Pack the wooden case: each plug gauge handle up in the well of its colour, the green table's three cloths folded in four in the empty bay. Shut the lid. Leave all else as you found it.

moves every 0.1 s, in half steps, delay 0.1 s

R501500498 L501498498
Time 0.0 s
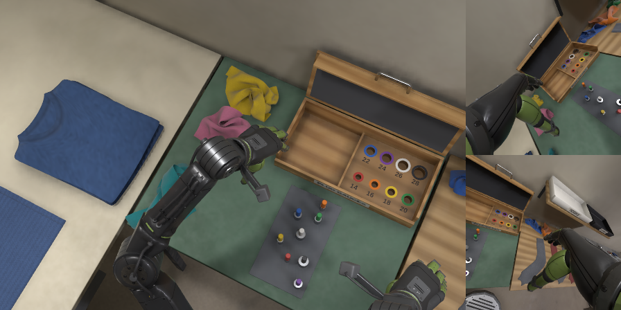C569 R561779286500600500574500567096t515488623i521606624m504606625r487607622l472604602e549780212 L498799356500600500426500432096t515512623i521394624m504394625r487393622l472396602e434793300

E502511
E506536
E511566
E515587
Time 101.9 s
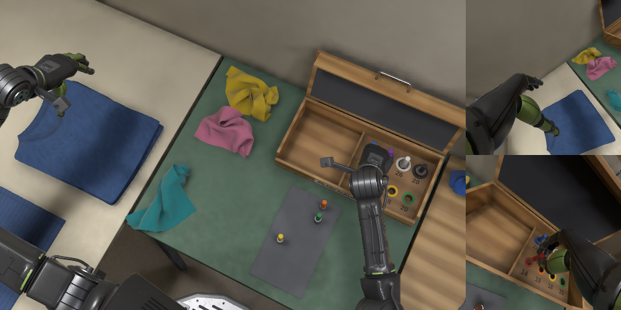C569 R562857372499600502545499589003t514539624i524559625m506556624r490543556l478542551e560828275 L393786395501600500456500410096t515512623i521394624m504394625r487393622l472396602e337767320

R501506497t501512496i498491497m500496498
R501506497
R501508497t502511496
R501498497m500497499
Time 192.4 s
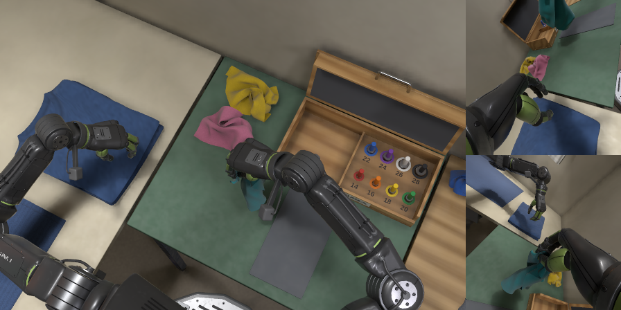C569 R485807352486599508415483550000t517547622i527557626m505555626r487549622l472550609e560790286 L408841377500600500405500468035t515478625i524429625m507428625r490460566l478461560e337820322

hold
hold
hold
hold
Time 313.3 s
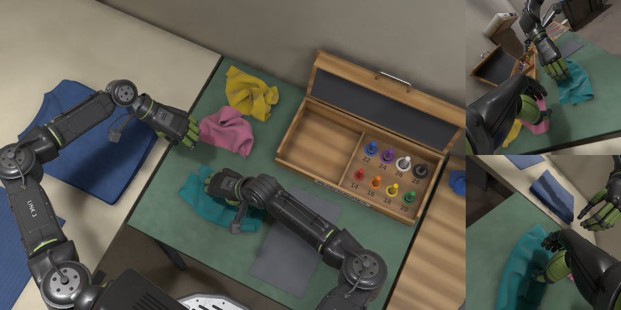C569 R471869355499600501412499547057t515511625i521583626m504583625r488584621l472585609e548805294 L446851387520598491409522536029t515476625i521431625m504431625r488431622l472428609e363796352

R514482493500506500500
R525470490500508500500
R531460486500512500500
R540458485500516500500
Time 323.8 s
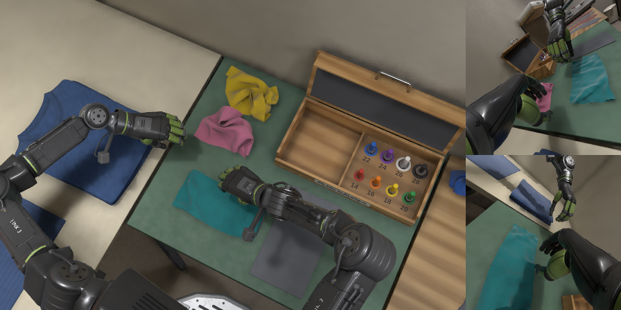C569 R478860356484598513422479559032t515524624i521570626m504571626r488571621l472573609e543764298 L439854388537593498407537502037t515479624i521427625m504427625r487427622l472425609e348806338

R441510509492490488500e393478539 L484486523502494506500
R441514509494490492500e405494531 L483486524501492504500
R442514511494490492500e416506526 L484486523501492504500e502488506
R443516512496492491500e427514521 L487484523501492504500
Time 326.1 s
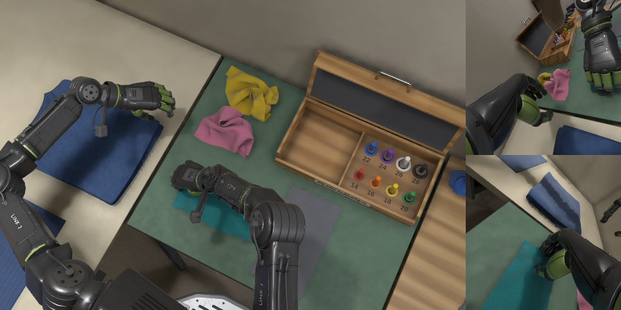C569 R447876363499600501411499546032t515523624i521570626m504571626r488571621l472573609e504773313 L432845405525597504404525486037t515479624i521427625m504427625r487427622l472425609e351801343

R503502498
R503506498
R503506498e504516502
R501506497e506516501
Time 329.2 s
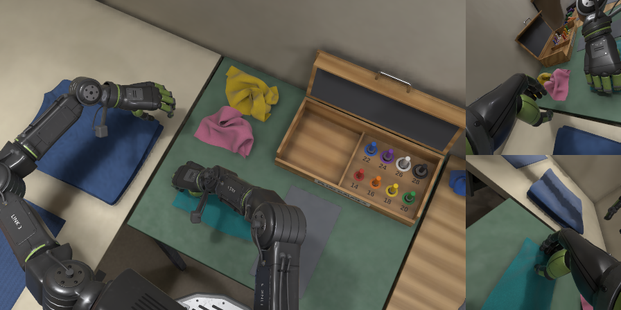C569 R447878363500600500411500546032t515524625i521571626m504570626r488571621l472573609e504776314 L432845405525597504404525486037t515479624i521427625m504427625r487427622l472425609e351801343

hold
hold
Rm500501500
hold
Rt500500499
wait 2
Rt500501500
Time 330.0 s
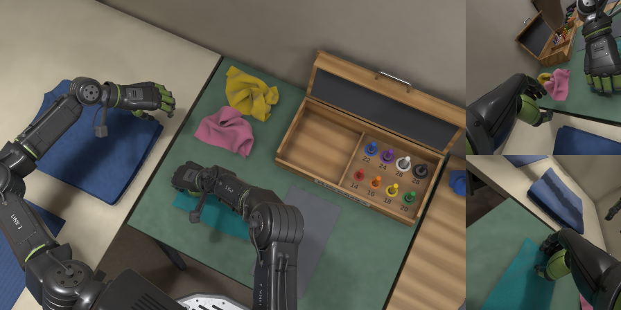C569 R447878363501600500411501546033t515522624i521570625m504570625r488571621l472573609e503776314 L432845405525597504404525486037t515479624i521427625m504427625r487427622l472425609e351801343

hold
R502502496498500501500
R502502496497500502500
R502502496497500502500
hold
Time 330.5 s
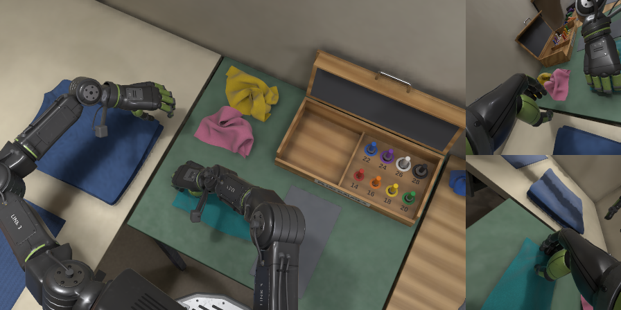C569 R447878363499600499411500546032t515523624i521570625m504570625r488571621l472573609e504777314 L432845405525597504404525486037t515479624i521427625m504427625r487427622l472425609e351801343

hold
R502504496
Rt500500501
hold
Ri500500499
hold
Rt500499500
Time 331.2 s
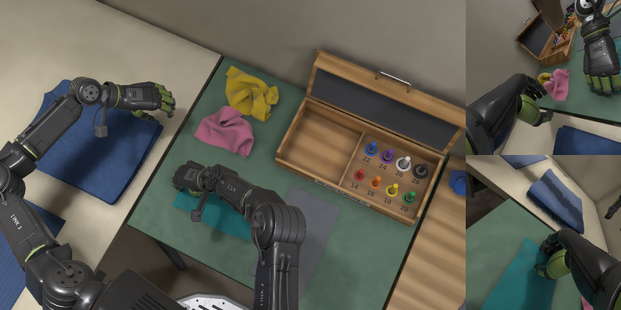C569 R447878363499600498411500546032t515524625i521571625m504571625r488571621l472573609e504777314 L432845405525597504404525486037t515479624i521427625m504427625r487427622l472425609e351801343

Ri500500501
Rt500505500i500498501m500495500r500495500l500495500
R504502495i500497501
R505502494i500495500r500495500l500495500
R505504494t500506500i500494500m500495500r500495500l501495500
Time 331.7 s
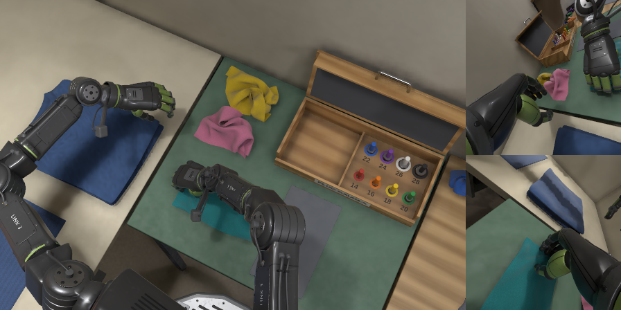C569 R447878363499600498411500546028t515525625i521570626m504568625r488567621l472569609e504777314 L432845405525597504404525486037t515479624i521427625m504427625r487427622l472425609e351801343

R505502494t500506499i500493499m500495500r500495500l501495500
R505502494t500506500i500493500m500495500r500495500l500495500
R505502494t500506500i500494500m500495500r500495500l500495500
R504502492i500495500m500495500r500495500l500495500
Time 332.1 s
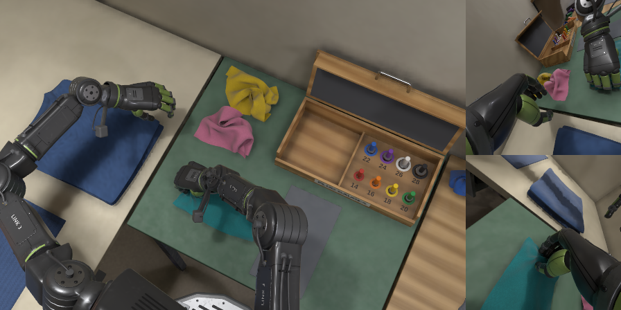C569 R448878363499600498411500546018t516530625i521563625m504562625r488562622l473563609e505776313 L432845405525597504404525486037t515479624i521427625m504427625r487427622l472425609e351801343

R504504492t499507500i500493500m500495500r500495500l500495500
R505502494t500507499i500493500m500495500r500495500l500495500
R505502494t500507499i500493500m500495500r500495500l500495500
R504502495t500508499i500492499m500495500r500495500l500495500
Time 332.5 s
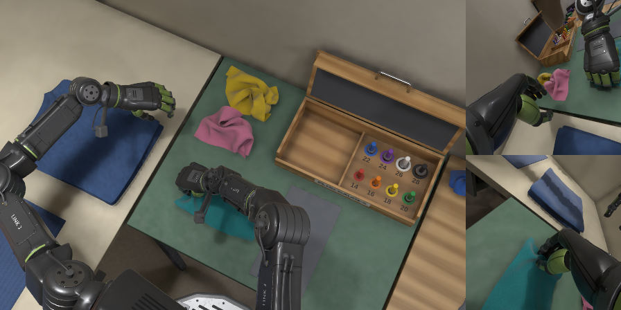C569 R450878362500600498412501547006t515535625i521556626m504556625r488556622l472557609e506776313 L432845405525597504404525486037t515479624i521427625m504427625r487427622l472425609e351801343

R504502495i500492498m500494500r500495500l500495500
Rm500494500r500495500l500495500
R503504493t500510497i499492497m500497498r500496500
Rt502525491i498486495m501493496
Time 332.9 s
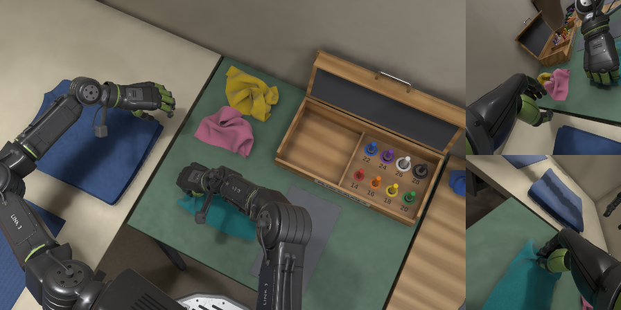C569 R450878362499600498411500547000t515537626i522552626m504552627r488550622l472551609e507776313 L432845405525597504404525486037t515479624i521427625m504427625r487427622l472425609e351801343

Rt504537482i497479491m501490494
R501502494t505541479i497477489m501488494
hold
hold
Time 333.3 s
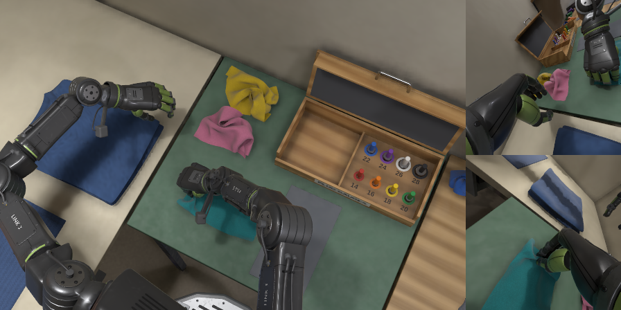C569 R450878362499600498412500547000t515538625i522551626m504552626r488548622l472549609e507776313 L432845405525597504404525486037t515479624i521427625m504427625r487427622l472425609e351801343

hold
Rt505540479
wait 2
R502494496
R502490496499500503500
R504484495503500505500
R505478494503500505500
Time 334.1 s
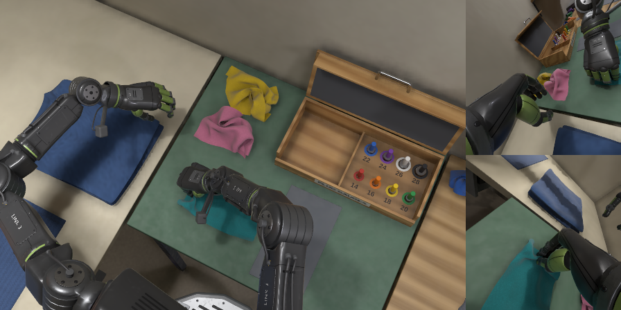C569 R450877362499600498411500546000t515538625i522552626m504553627r488547622l472549609e508775313 L432845405525597504404525486037t515479624i521427625m504427625r487427622l472425609e351801343

R505474494503500505500e525498497
R505474494503500505500
R505474494503500505500
R505476497503500505500
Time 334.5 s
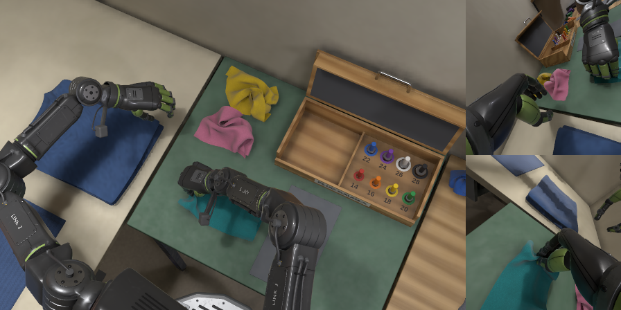C569 R451872361495600501412495546000t515538625i522552626m504553627r488547622l472549609e514773312 L432845405525597504404525486037t515479624i521427625m504427625r487427622l472425609e351801343

R505480497503500505500
R504484495
R502490496501498502500
hold
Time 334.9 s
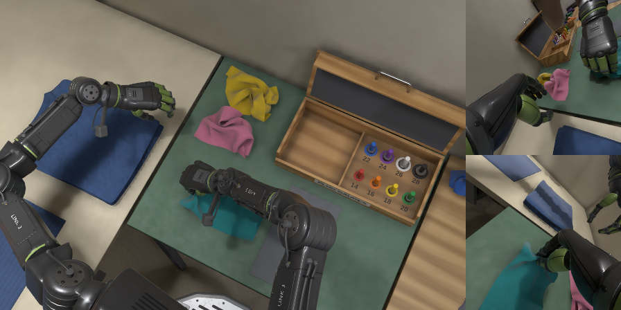C569 R452868361492600503412492546000t515538625i522552626m504553627r488547622l472549609e518771311 L432845405525597504404525486037t515479624i521427625m504427625r487427622l472425609e351801343

hold
hold
R501498497
hold
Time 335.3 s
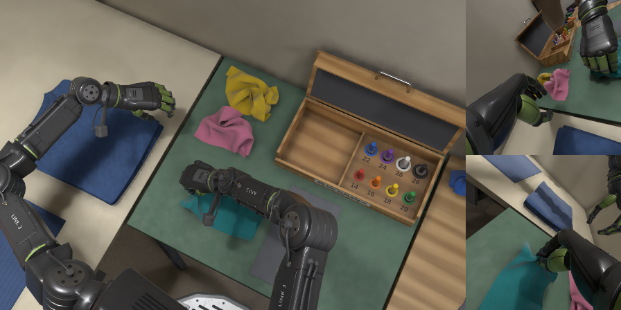C569 R452868361492600503411491546000t515538625i522551626m504553627r488547622l472549609e518771311 L432845405525597504404525486037t515479624i521427625m504427625r487427622l472425609e351801343

hold
hold
hold
hold
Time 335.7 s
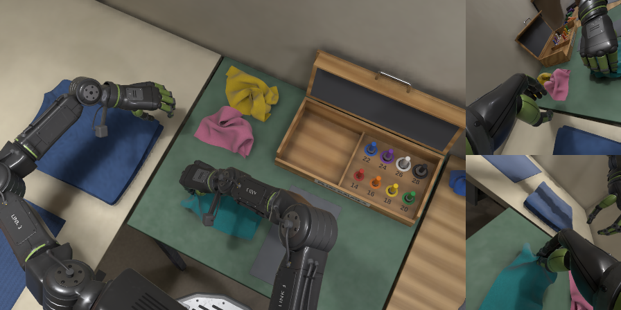C569 R452868361492600503411491545000t514538625i522551626m504553627r488547622l472549609e518771311 L432845405525597504404525486037t515479624i521427625m504427625r487427622l472425609e351801343

hold
hold
hold
hold
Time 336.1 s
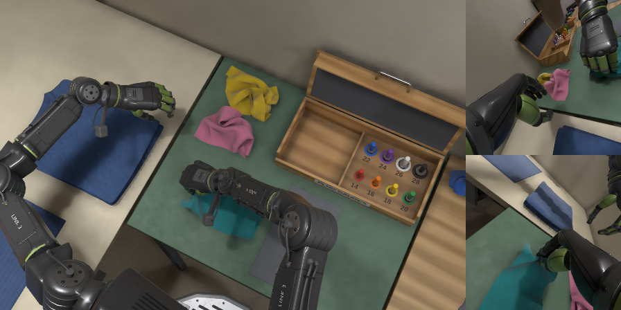C569 R452868361492600503411491546000t514538625i522551626m504553627r488547622l472549609e518771311 L432845405525597504404525486037t515479624i521427625m504427625r487427622l472425609e351801343

hold
hold
hold
hold
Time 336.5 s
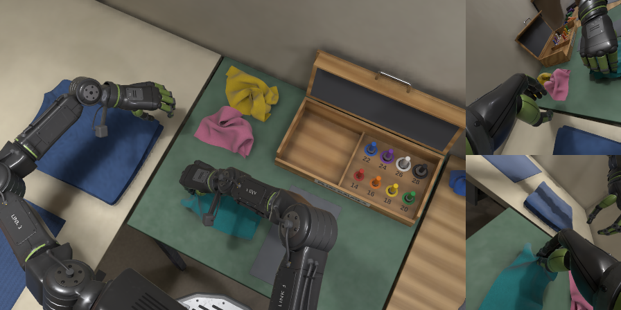C569 R452868361492600503411491545000t514538625i522551626m504553627r488547622l472549609e518771311 L432845405525597504404525486037t515479624i521427625m504427625r487427622l472425609e351801343

hold
hold
hold
hold
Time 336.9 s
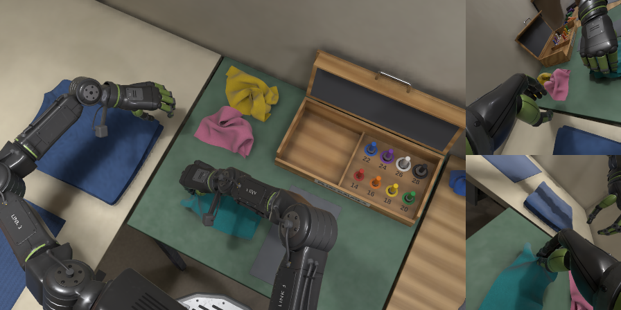C569 R452868361492600503411491546000t514538625i521551626m504553627r488547622l472549609e518771311 L432845405525597504404525486037t515479624i521427625m504427625r487427622l472425609e351801343

hold
hold
hold
hold
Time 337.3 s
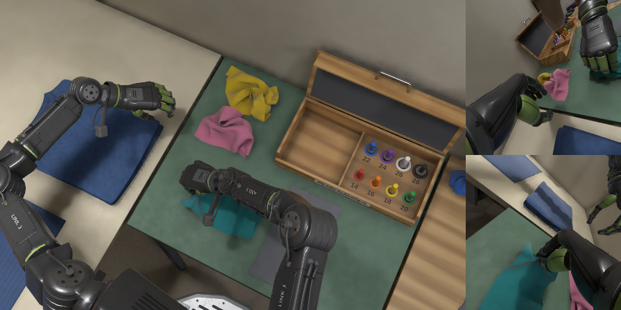C569 R452868361492600503411491546000t514538625i521551626m504553627r488547622l472549609e518771311 L432845405525597504404525486037t515479624i521427625m504427625r487427622l472425609e351801343

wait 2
Re504506499
hold
Re510516500
Re516520499
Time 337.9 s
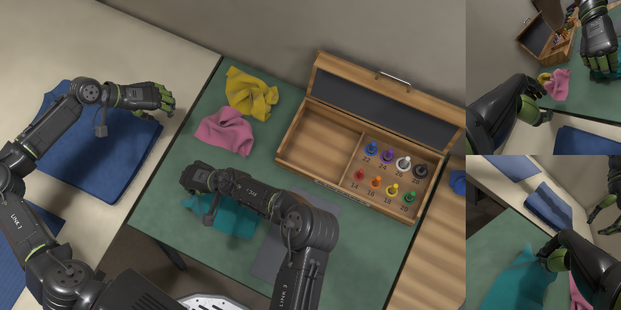C569 R452868361492600503411491545000t514538625i521551626m504553627r488547622l472549609e519772311 L432845405525597504404525486037t515479624i521427625m504427625r487427622l472425609e351801343

Re513516498
Re512518499
Re515518497
Re513522498
